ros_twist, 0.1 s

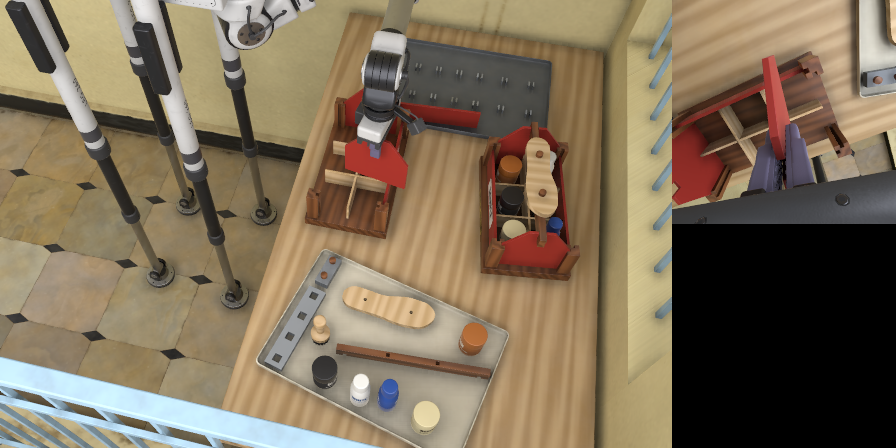R 574 -204 223, 1 1 -100, -19 -98 -1, 6. Base. Camera 678 -1031 1279, -12 51 -85, 97 22 0

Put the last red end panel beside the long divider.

twist: {linear: {x: -0.114, y: -0.150, z: -0.048}, angular: {x: -0.08, y: 0.04, z: 0.53}}
gripper: {position: 0.000}
cmd_vel: {linear: {x: 0.000, y: 0.000}, angular: {z: 0.00}}
